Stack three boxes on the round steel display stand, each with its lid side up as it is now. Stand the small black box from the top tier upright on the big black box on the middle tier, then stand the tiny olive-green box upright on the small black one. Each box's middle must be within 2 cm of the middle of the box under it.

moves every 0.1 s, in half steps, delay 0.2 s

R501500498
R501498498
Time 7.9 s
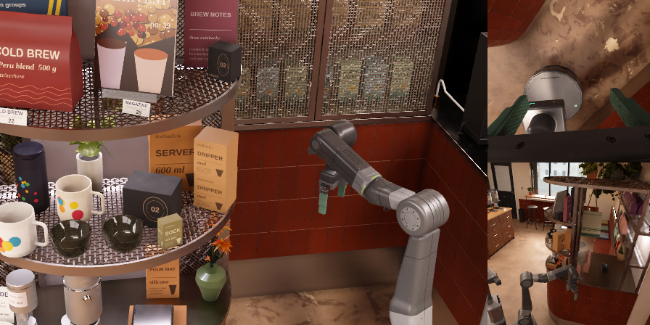C530 R581801730500600500556500583110e626754650

R500490500e500492500
R500482500e500482500
R501474498e500472500
R501466498e500466500
R499458497e500460500
R499454497e500458500
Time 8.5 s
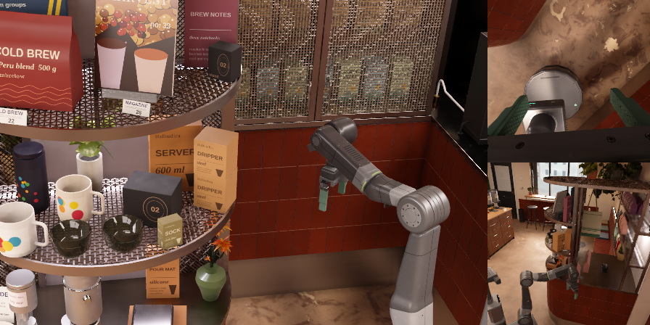C530 R581798730500600500556500583110e626750650

R501446498e499458502
R500452500e499458502
R500456500e500458500
R501458498e500458500
R501456498e500458500
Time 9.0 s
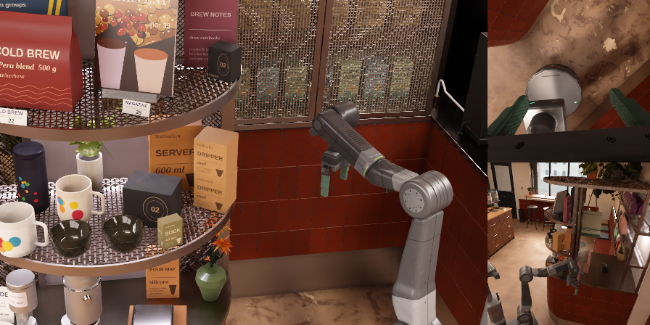C530 R581785730500600500556500583110e626739650

R501456498e500458500
R501460498e500458500
R501460498e500458500
R501460498e500458500
R500456500e500458500
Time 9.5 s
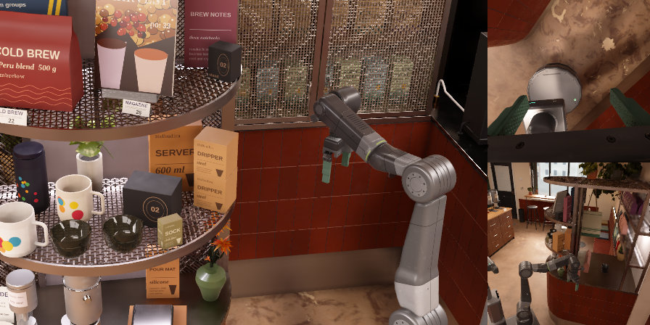C530 R581773730500600500556500583110e626727650

R500458500e500458500
R501458498e500458500
R501458498e500458500
R499456497e500458500
R499456497e500458500
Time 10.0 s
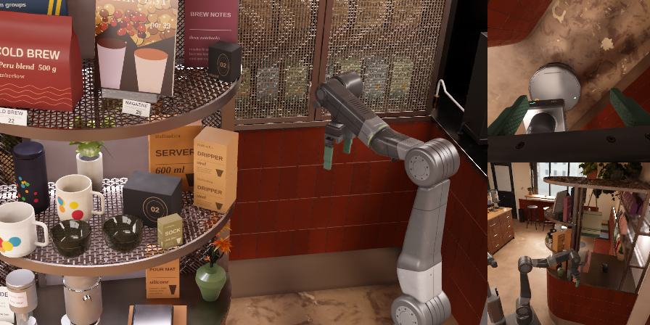C530 R581762730500600500556500583110e626716650

R501460498e500458500
R501460498e500458500
R501458498e500458500
R501456498e500458500
R501458498e500458500
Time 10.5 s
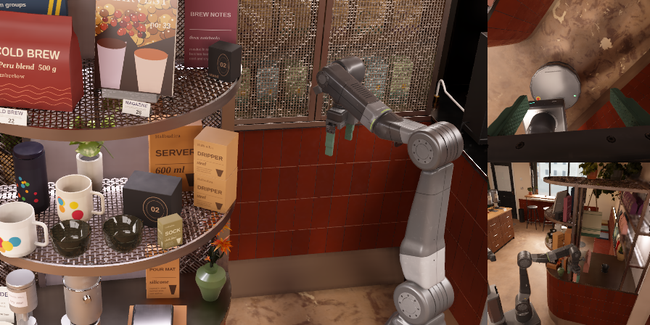C530 R581751730500600500556500583110e626704650

R500456500e500458500
R500458500e500458500
R501458498e500458500
R501458498e500458500
R501460498e500458500
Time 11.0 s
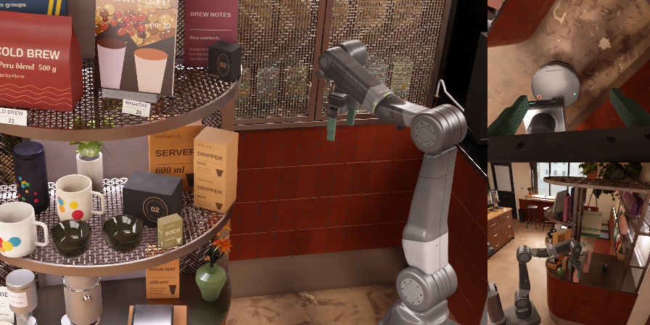C530 R581739730500600500556500583110e626693650

R501466498e501458498
R499474497e501464498
R499484497e500478500
hold
hold
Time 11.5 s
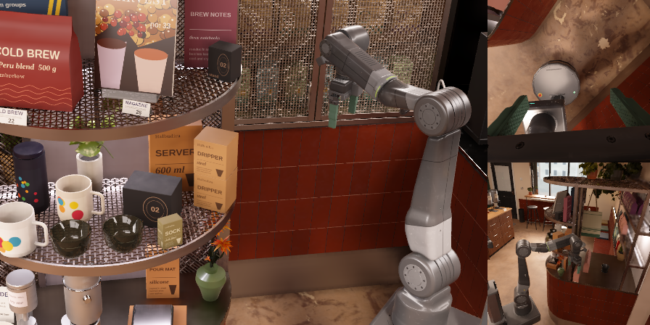C530 R581730730500600500556500583110e626682650

hold
hold
R492488489503500504460
R483478477505500507460
R473466462508502511460
R464458450511502513500
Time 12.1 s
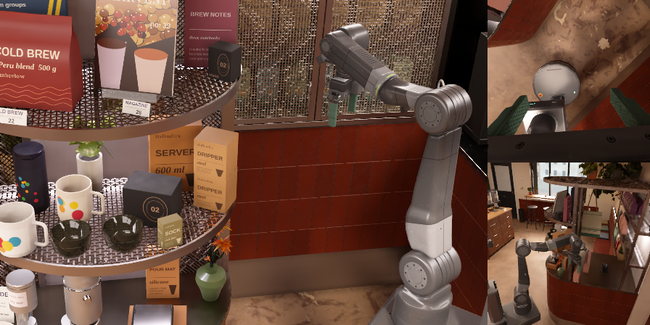C530 R581728729499600500556500583110e627681649

R454448440514500517500
R448440434513500521479
R447438431512500523500
R447438431513498521500
R447438431513498521500
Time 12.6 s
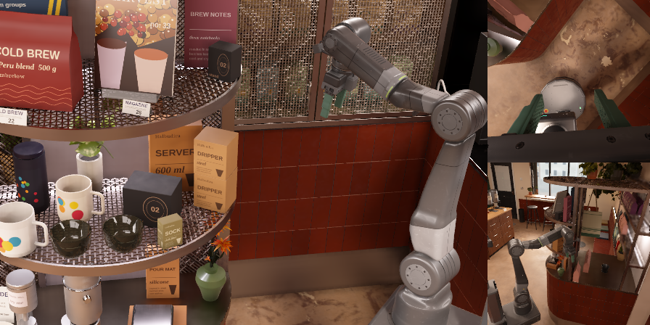C530 R570716716486598511557499582068e635680639

R447438431514498524500
R447438431514496524500
R447436431512496523500
R446436433512496523500
R446436433514496524500
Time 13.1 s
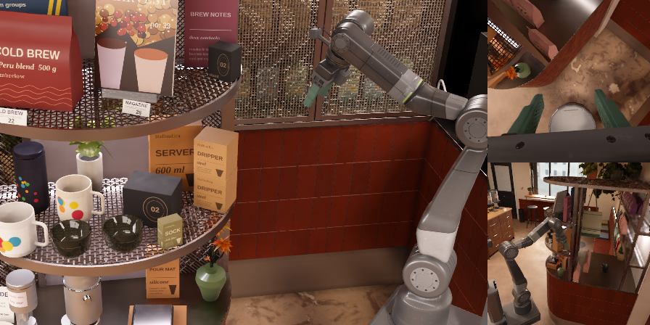C530 R555699697466591524555499583068e645681635

R447438431514494524500
R445438430512494523500
R447436431512496523500
R447436431514496524500
R445436430513494526500
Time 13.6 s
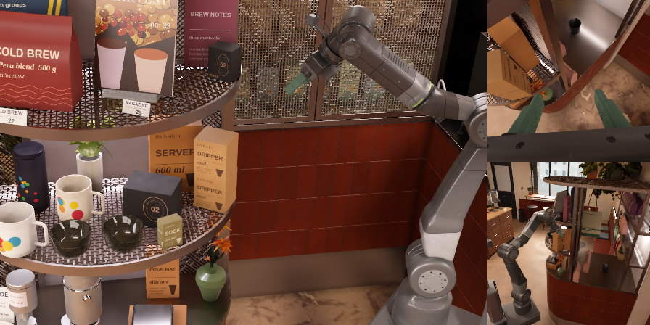C530 R540682678447578533552499585068e649681639

R447436431513494526500
R447436431513496526500
R449438432513498526500
R454444440512498523500
R462454449510498519500
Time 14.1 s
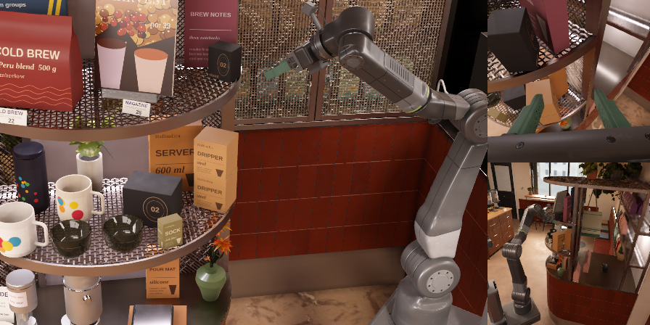C530 R526664659430559540549500587068e642681642

R472464464507498516500
R483476477505500512500
R492488489503500506500
R497496498
hold
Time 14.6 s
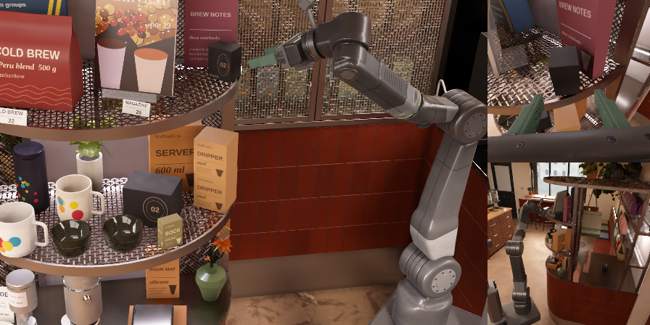C530 R516653646421543544548500587068e634680639

hold
hold
hold
R503500502
R503500504
R503498504
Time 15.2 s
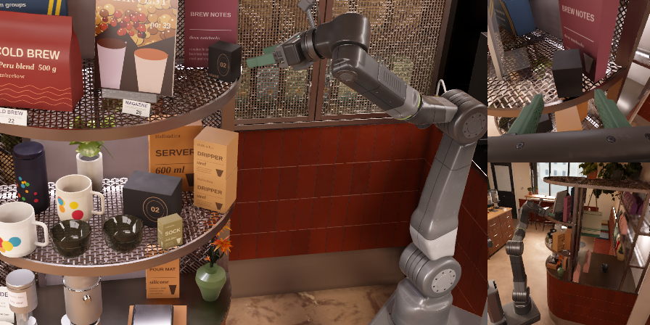C530 R516652646421542544548500588068e634680639

hold
hold
hold
R489508508
R473516515
R458524522
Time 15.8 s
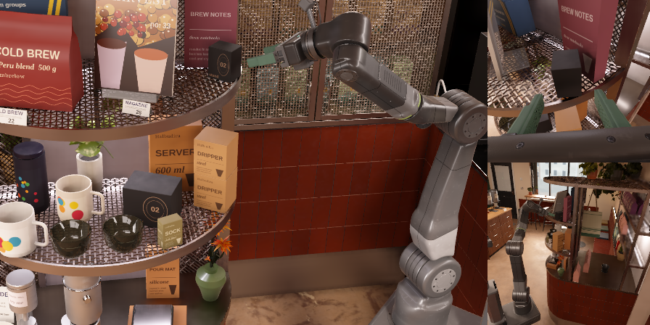C530 R516652646421542544548500588068e634680639

R449524526
R448520528
R453512526
R463506521
R472502517
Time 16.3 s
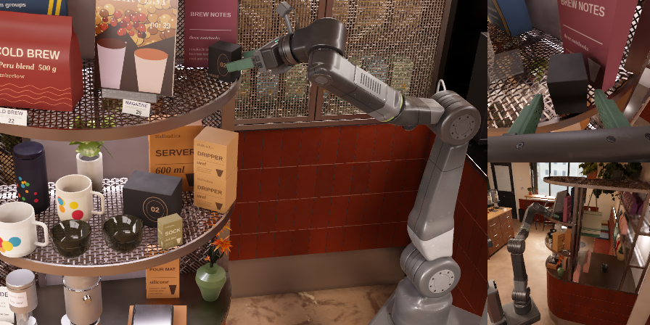C530 R503658652421542544548500588068e628680638

R484502512
R492500507
R498498503
hold
hold
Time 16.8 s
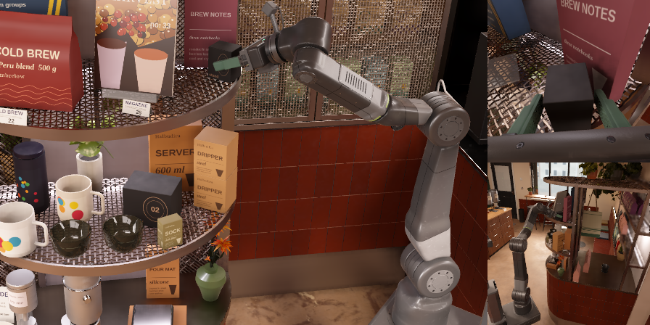C530 R497659655421542544548500588068e622681636

R502498501500500500479
hold
hold
hold
R503500504
hold
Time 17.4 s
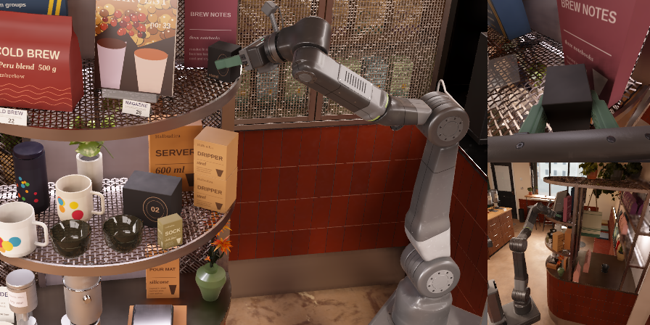C530 R497659655421542544548500588049e622681636

hold
R502500501
hold
R502498501500500500497
R502494501
R503486502
R507476499
R515466494500498500500
R530464480499496502500
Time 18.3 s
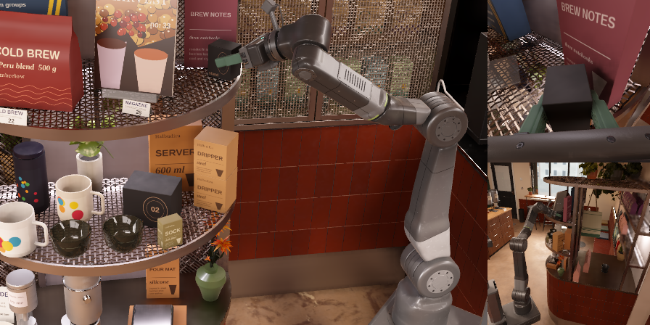C530 R497657655421542544548500588049e621681636

R546468466499496502500
R567480450500494500500
R574500438500492500500
R567526437500492500500
R552552440500494500500
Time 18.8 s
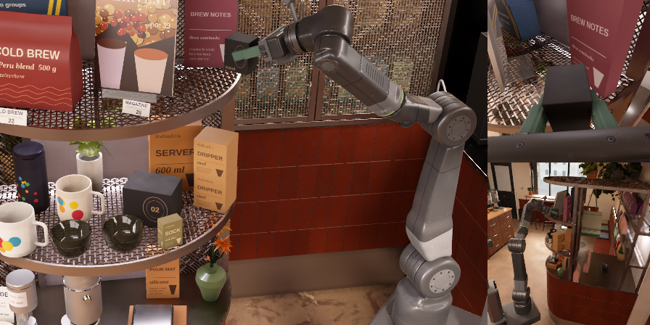C530 R508650646419542540544500590049e625681636

R528574447500496500500
R507588456
R491594463
R484594468
R474594472498502499500
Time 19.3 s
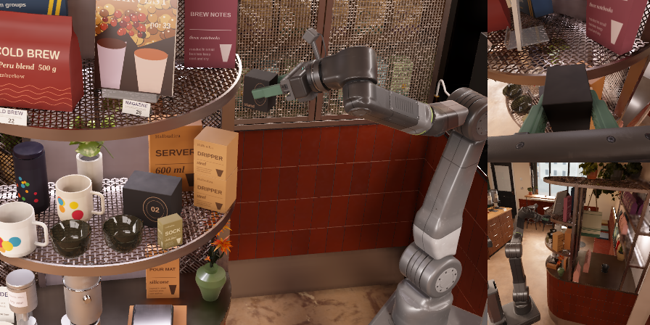C530 R517668631417542537541500591049e641680643

R463592477
R448584482
R435576489500502500500
R426568497
R420562499
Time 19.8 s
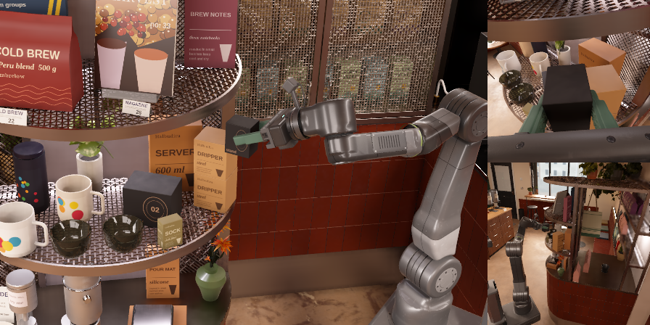C530 R507692625418542538542500591049e637680641

R418558502
R418554502500500500500
R427548503
R439538503
R457526503
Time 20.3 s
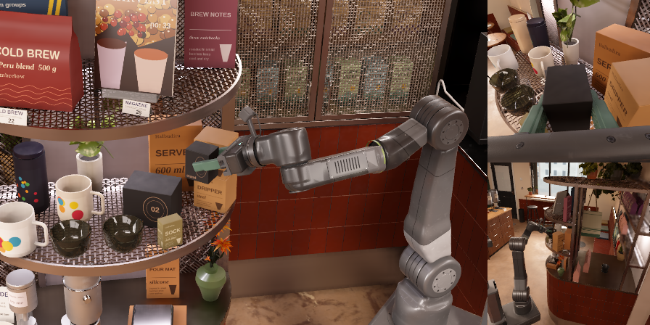C530 R484709624418542539543500590049e620681633

R473516503
R489506503
hold
hold
hold
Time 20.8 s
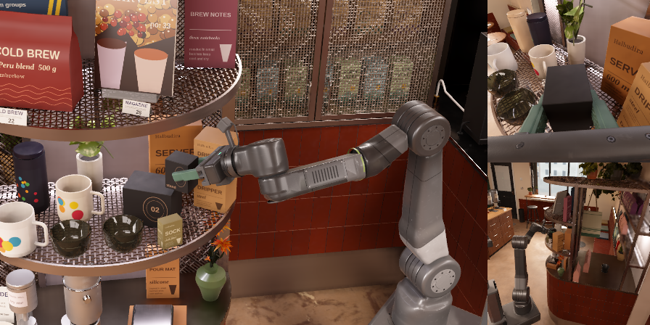C530 R475715625418542539543500590049e610684629

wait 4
R489496508
R472494517
R454494525
R445494529
R446502532
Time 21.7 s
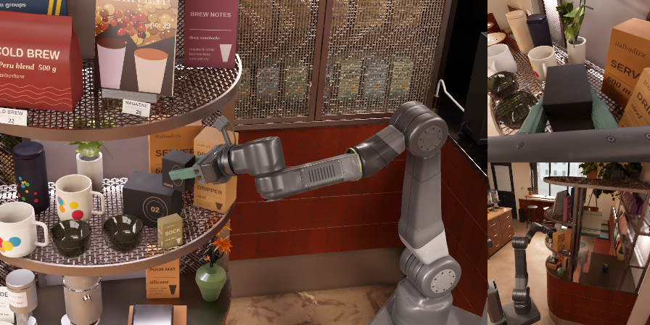C530 R472715626418542539543500590049e607684629

R455512527
R469516519
R482516511
R494512506
R501508503
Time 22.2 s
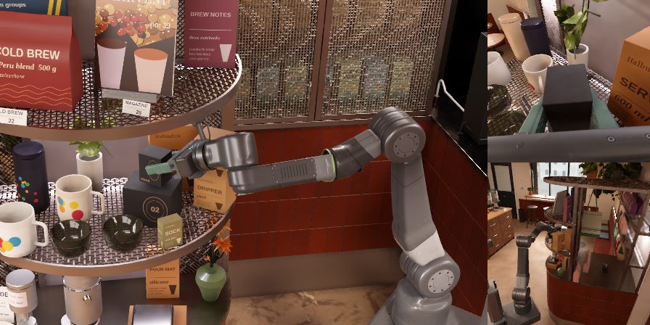C530 R459717633418542539543500590049e596688628

hold
hold
R503500499500502500523
hold
hold
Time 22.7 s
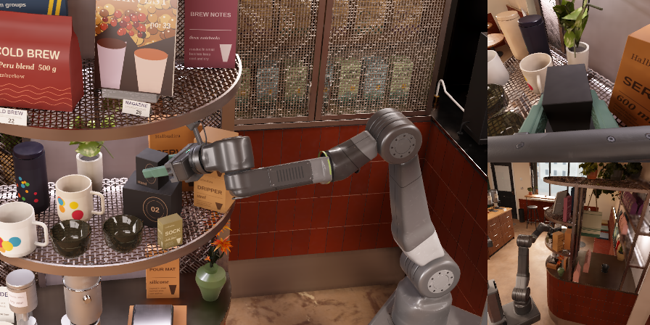C530 R457719634418542539543500590049e595688628

R503498502
R506498501
R515498497
R529496489
R546494480
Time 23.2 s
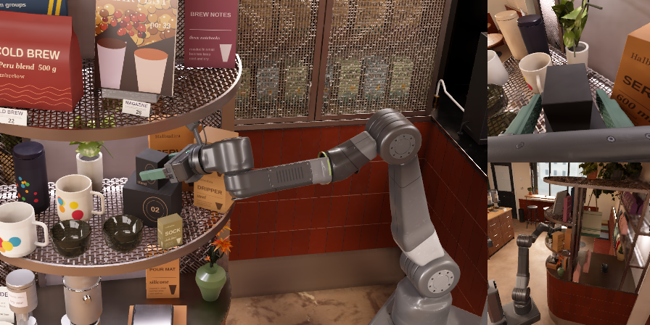C530 R458719633419542540544500590072e594689628

R559496473
R559502455501506503500
R553514438504516505500
R540526424507526508500
R530532418507530513500
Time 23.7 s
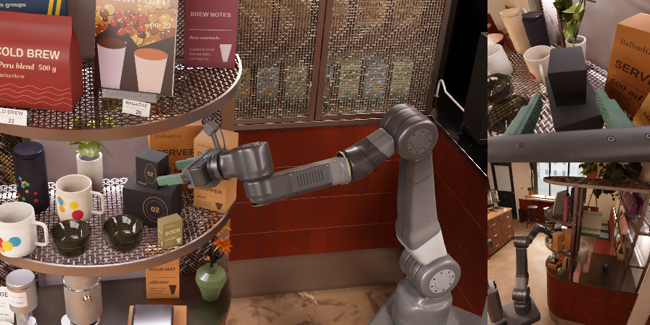C530 R469719626419541541545500589072e603685628

R525532422509532517500
R522528432511532518500
R519532437514532517500
R518540444517530514500
R517542450516526512500
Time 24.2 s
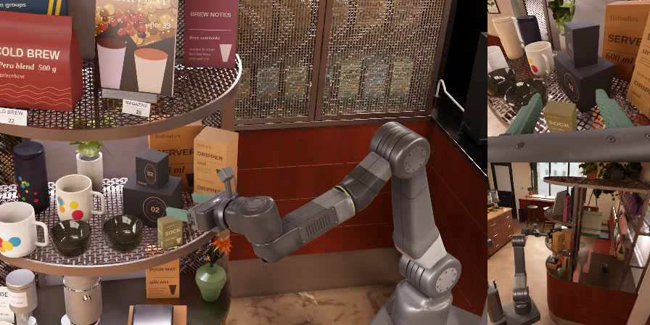C530 R477727605429528565567501574072e595691613

R516536459515522511500
R512528470511516509500
R509520480506510506500
R507510492503506502500
hold
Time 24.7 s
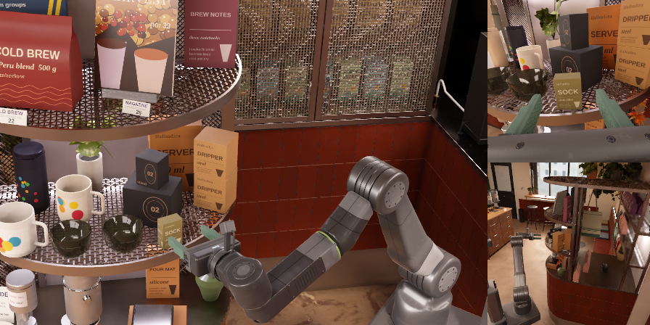C530 R481737592443510582582500557072e582703597

hold
hold
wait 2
R499498502
hold
hold
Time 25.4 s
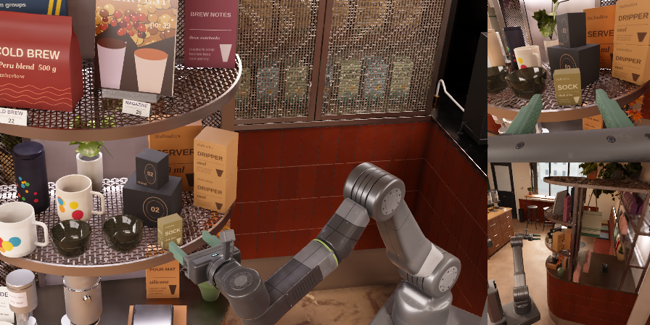C530 R481738591446509583584500555072e581705595

hold
R494506515500500500496
R483512530500502500500
R473518544
R467520550499502502500
R469518551
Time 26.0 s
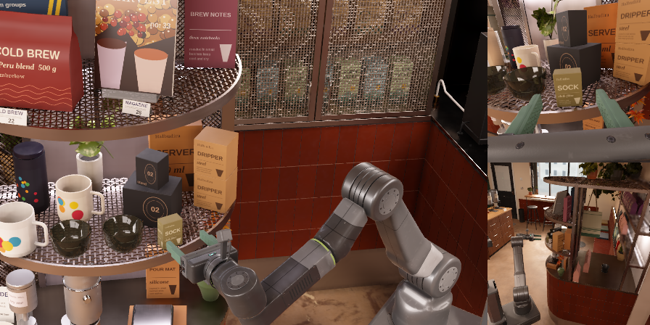C530 R479740593446509584584500554072e580706596

R471516548
R478510540
R483504530
R492500518
R496498511
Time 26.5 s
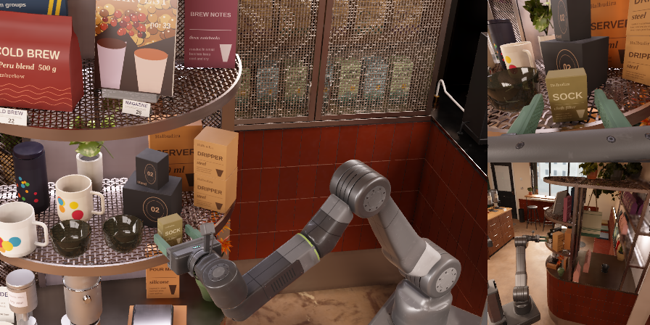C530 R471745606447509584585500553068e574707601

hold
hold
hold
hold
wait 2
R503498502
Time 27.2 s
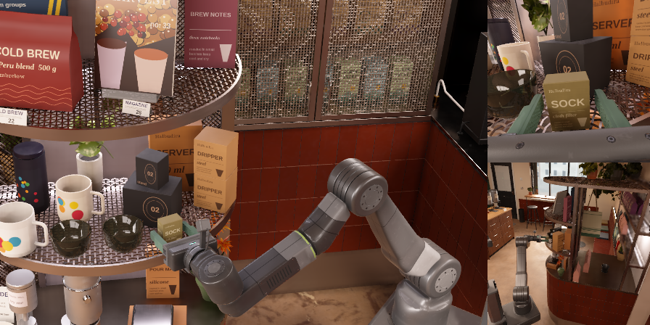C530 R469745609447509584585500553068e573707602

hold
hold
hold
R503500502500500500479
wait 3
R502498501
hold
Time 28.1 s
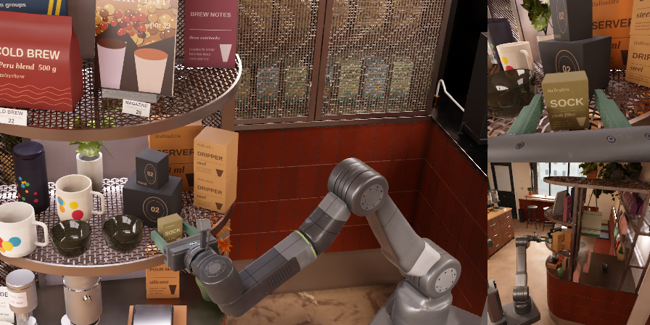C530 R469745609447509584584500553058e574707602

hold
hold
R503490502500500500497
R504482500
R505472498
R507462499
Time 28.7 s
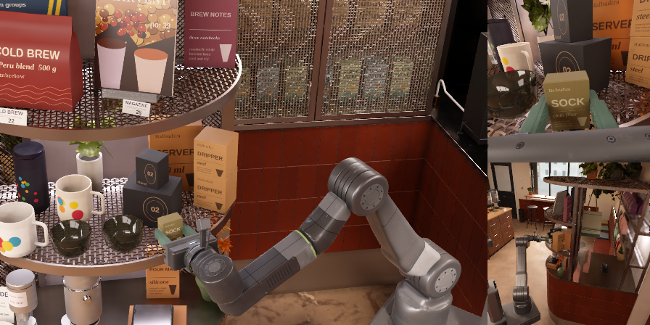C530 R469744609447509584585500553049e574707602

R510444503500498500500
R512426507500494500500
R513410514500490500500
R511398522500486500500
R505396532500484500500
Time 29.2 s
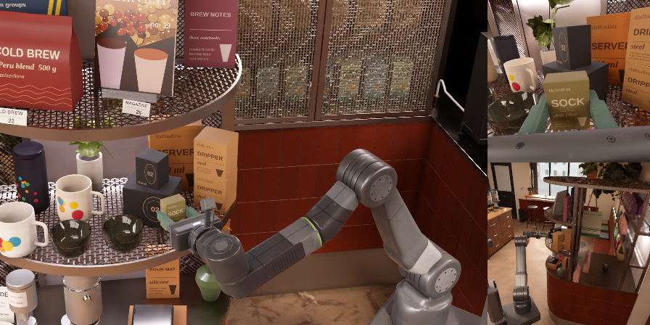C530 R471729609444509582583500556049e578703605

R502400538500482500500
R497414537499482502500
R498428536499484502500
R499446527502488501500
R501462519502492501500
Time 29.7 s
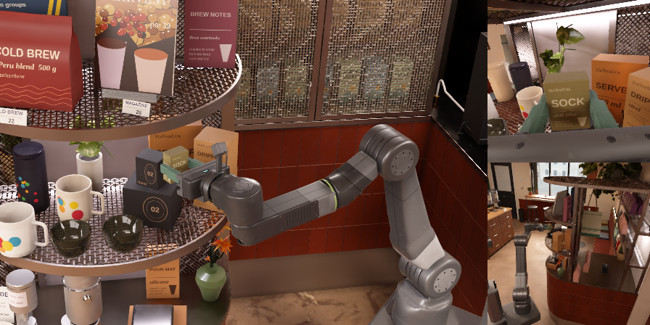C530 R471704618432509573573500568049e590692616

R500480509
hold
hold
hold
R492496514
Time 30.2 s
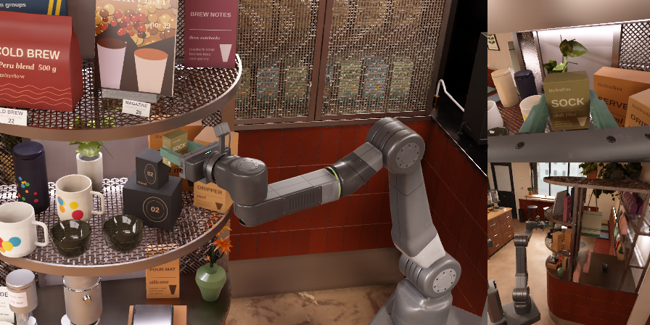C530 R471697621429508570570500572049e594690619

R478494527
R464496540
R456498546
R458502547
R464512540
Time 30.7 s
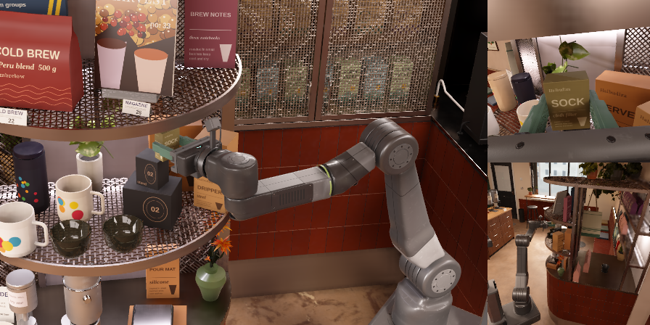C530 R465697627429509570570500571049e591691620

R475516528
R486516517
R495514509
R503510504
hold
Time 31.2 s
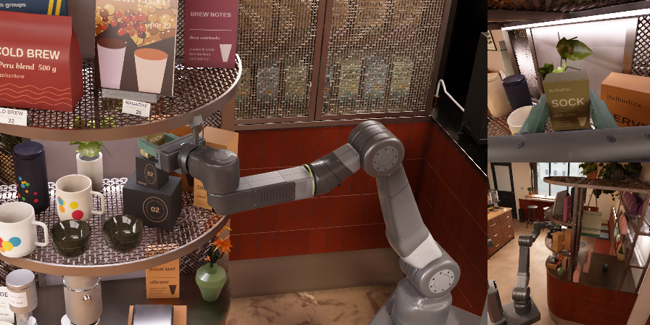C530 R456701635429508570570500572049e584694622

hold
hold
R502498501500500500523
hold
R503498502
hold
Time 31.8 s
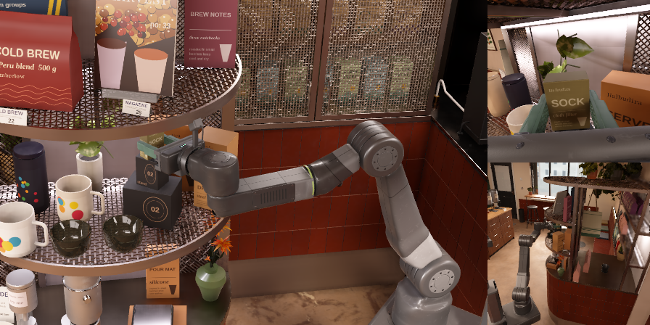C530 R456702635429508570570500572049e584694622

hold
hold
R504498500
R511498492
R522498485
R533498473
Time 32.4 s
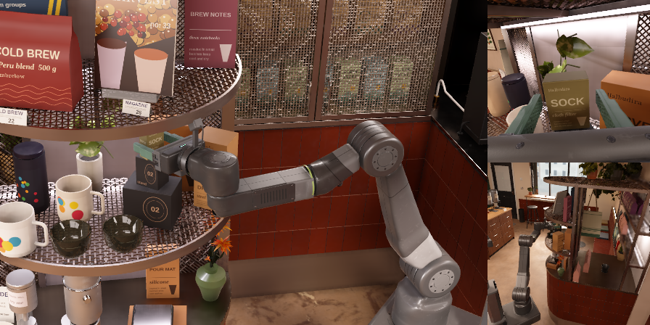C530 R456702635429508570570500572072e584694622

R544498463
R554498452
R561498445
R565498440
R569498438
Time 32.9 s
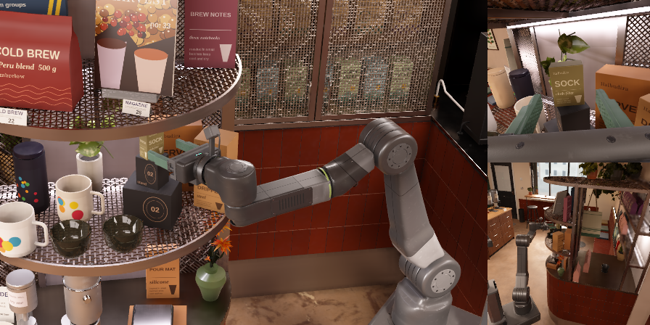C530 R467702625429508570570500572072e591691621

R563498444
R553498454
R539498467
R526500478
R515500490
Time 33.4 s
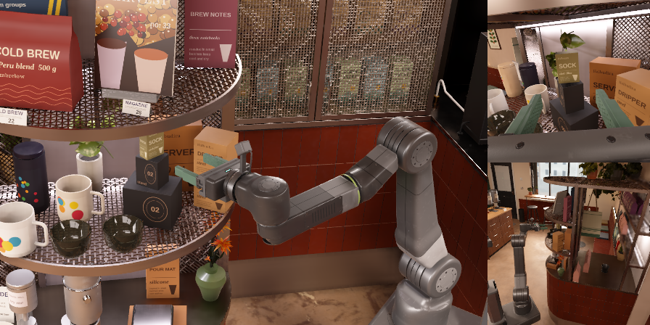C530 R483702609429508569570500572072e600688618

hold
hold
hold
hold
hold
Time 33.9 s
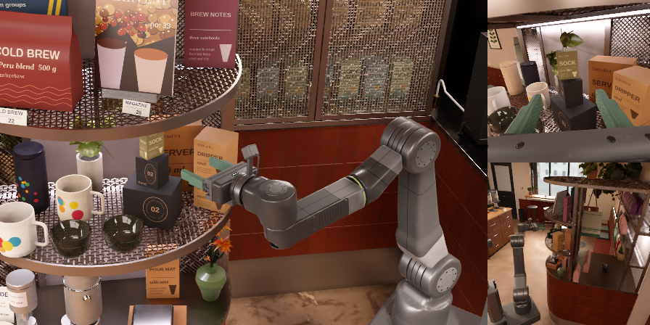C530 R485702607429508570570500572072e602688617

R501498503
hold
hold
hold
hold
